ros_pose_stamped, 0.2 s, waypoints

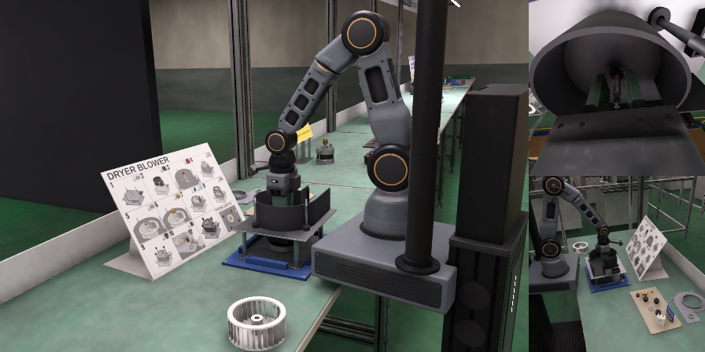R 347 60 131, 0 0 -100, 17 -98 0, 28. Base. Camera -334 1054 550, 58 -77 -26, -81 -59 -3
pose: {position: {x: 0.3470, y: 0.0604, z: 0.1307}, orientation: {x: -0.996, y: -0.088, z: 0.002, w: 0.002}}
gripper: {position: 0.0277}
base: {forward: 0.0000, left: 0.0000, turn_left: 0.000}

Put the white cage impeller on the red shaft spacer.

pose: {position: {x: 0.3467, y: 0.0614, z: 0.1774}, orientation: {x: -0.996, y: -0.090, z: 0.001, w: 0.002}}
